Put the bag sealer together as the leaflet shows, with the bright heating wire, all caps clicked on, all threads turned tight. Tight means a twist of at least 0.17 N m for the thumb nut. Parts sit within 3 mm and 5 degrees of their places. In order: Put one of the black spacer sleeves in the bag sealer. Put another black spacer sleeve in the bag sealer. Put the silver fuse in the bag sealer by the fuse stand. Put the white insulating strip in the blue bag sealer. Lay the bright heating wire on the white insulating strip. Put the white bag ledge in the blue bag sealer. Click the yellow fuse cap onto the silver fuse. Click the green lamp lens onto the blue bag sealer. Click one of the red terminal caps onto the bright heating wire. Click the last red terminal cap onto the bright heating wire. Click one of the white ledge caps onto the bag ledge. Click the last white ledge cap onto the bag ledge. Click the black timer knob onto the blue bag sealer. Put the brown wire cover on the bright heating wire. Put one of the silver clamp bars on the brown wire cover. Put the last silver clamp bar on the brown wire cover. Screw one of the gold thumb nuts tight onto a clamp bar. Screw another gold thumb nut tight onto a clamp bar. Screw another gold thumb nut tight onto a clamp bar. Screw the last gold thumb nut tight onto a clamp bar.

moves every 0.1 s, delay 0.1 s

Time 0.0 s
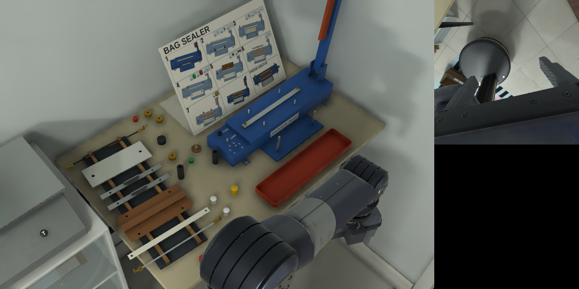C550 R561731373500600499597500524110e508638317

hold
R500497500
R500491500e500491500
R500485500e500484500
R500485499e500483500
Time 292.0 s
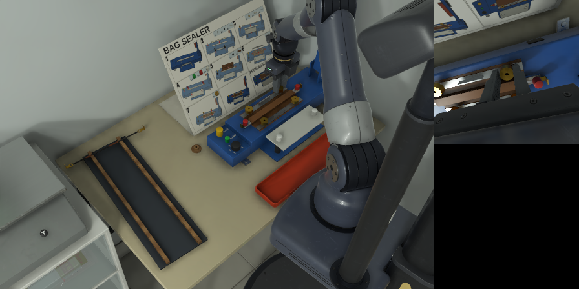C550 R550778543501600500586499550024e562658485

R500499497500558500500
R500499497499558500500
R500499497499557501500
R500499497500557501500
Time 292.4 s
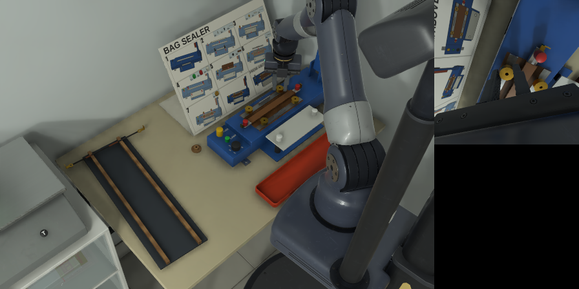C550 R550778543501600500594499467024e562658485

R499499497500558500500
R499499497500558500500
R499499498500558501500
R499499498500558501500
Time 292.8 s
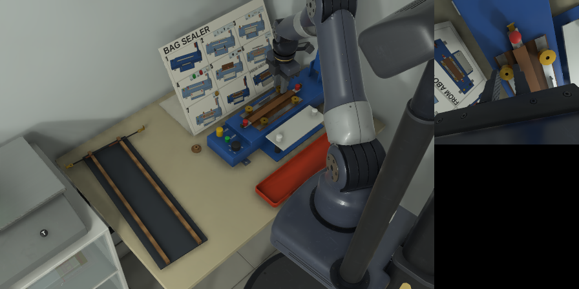C550 R550778543502600500537500407024e562658485

R499499498500557501500
R499499498500558501500
R499499498500558500500
R499499499500558500500
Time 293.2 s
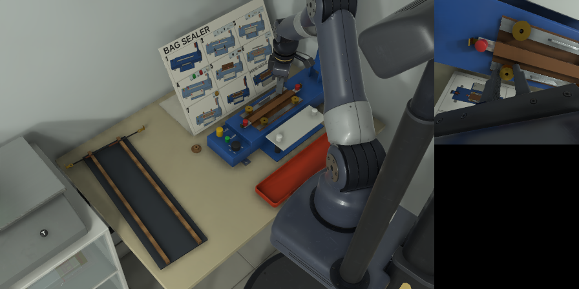C550 R550778543501600500454500411024e562658485

R499499499500554500500
R499499499500534500500
hold
hold
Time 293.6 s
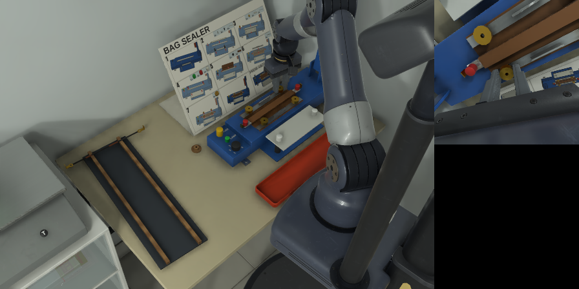C550 R550778543501600499411501455024e562658485

hold
R499499499501500500510
R499499499501500500507
R500499499500500500500
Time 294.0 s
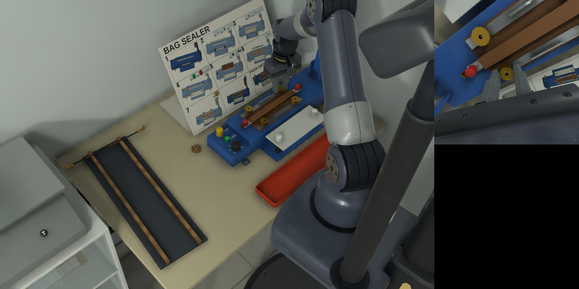C550 R550778543501600500411501455034e562658485

hold
R501500500500487500500
R500499500500465500500
R500499499500449500500
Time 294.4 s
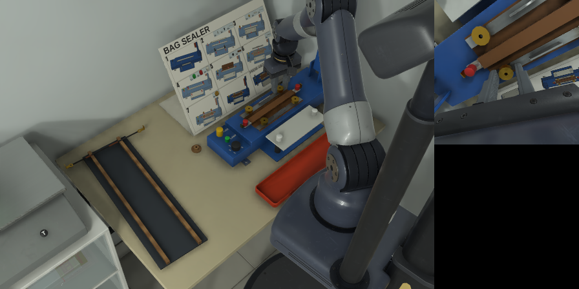C550 R550778543501600500419501442031e562658485

R500499499500445500500
R501500499500443500500
R501500500500443500500
R500499499500444500500
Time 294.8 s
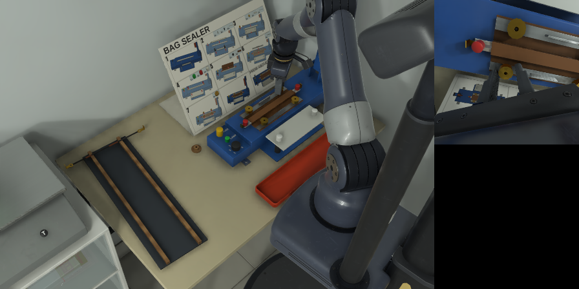C550 R550778543501600500489500401031e562658485

R500499499500444500500
R500499499500443500500
R501500499499444500500
R500499499500444500500
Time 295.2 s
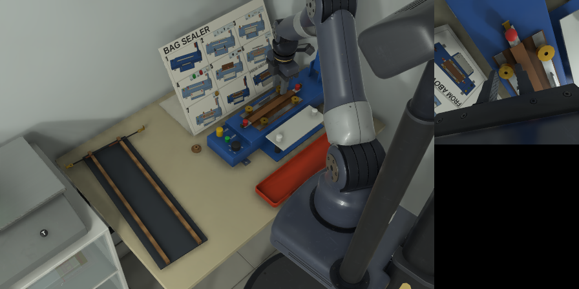C550 R550778543501600500567500426031e562658485

R500499500500444500500
R500499500500444500500
R501500499500443500500
R501500499500444500500
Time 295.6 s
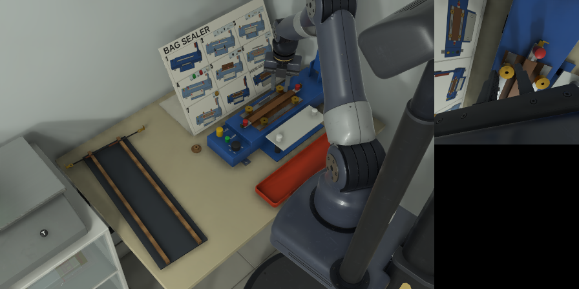C550 R550778543501600500600499501031e562658485

R500499499500444500500
R500499500500444500500
R500499500500444500500
R501500499500444500500
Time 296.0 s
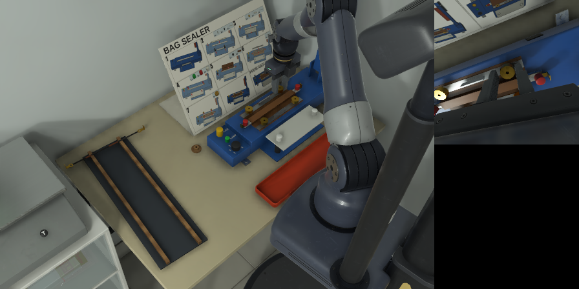C550 R550778543501600500565500576031e562658485

R500500499500444500500
R500499499500444500500
R500499500500443500500
R501499500501444500500
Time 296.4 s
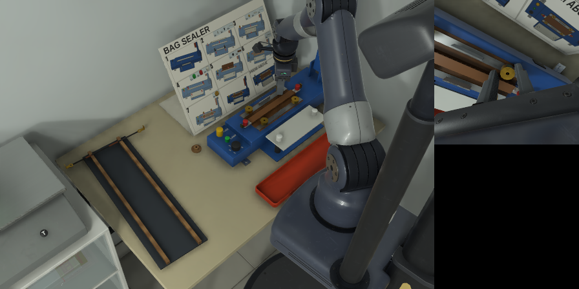C550 R550778543501600499486501599031e562658485

R501500499501444500500
R500499499500457500487
R500499499500479500500
R500500499500494500500
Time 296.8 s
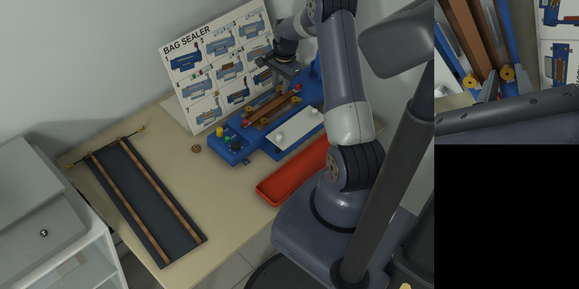C550 R550778543501600500425501566023e562658485

hold
R501500499500514500500
R501500499500538500495
R501500499500554500500
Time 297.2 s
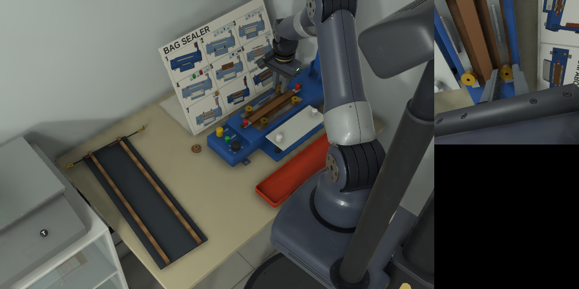C550 R550778543501600500435500576022e562658485

R501500499500558500500
R501500499500561500500
R501500499500560500500
R501500498500560500500
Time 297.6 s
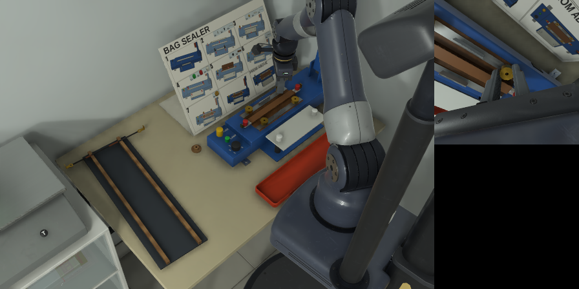C550 R550778543501600500517500599022e562658485

R501500498500560500500
R501500498500560500500
R501500497500561500500
R501500497500560500500
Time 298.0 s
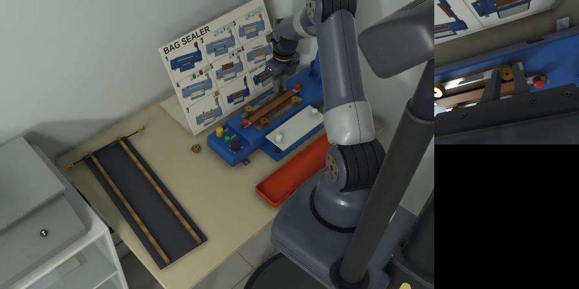C550 R550778543501600500588499548022e562658485

R500499497499559500500
R500499497499561501500
R500499497500560501500
R500499497500560501500
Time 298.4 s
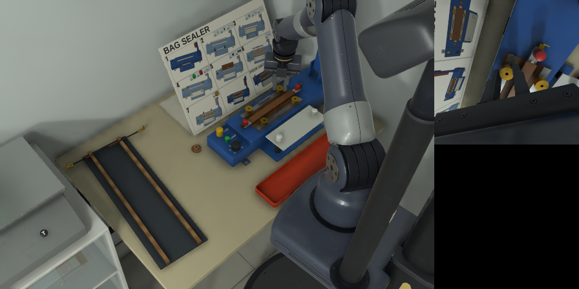C550 R550778543501600500592499461022e562658485

R499499497500559501500
R499499497499560501500
R499499498499560501500
R499499498500560500500
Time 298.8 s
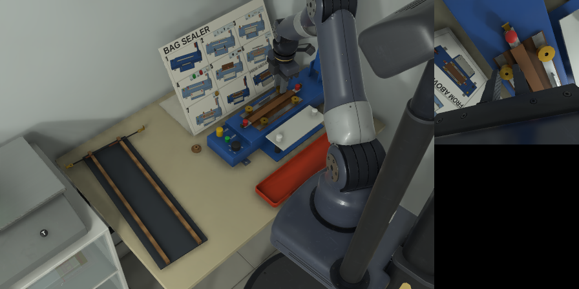C550 R550778543501600500527500404022e562658485

R499499498500560500500
R499499498500547500500
R500499498500524500500
hold
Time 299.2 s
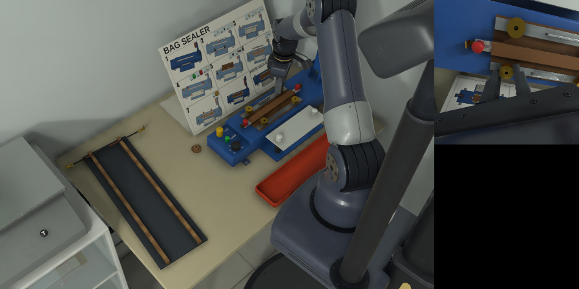C550 R550778543501600500456500410024e562658485

R500499498500502500493
R500499498500501500504
hold
hold
hold
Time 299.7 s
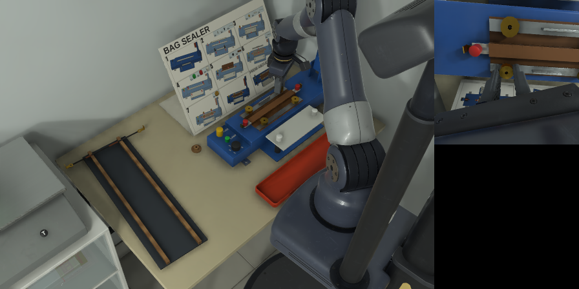C550 R550778543501600500453501412024e562658485

hold
R500499498500517501500
R500499498500532501500
R501500498499524500500
hold
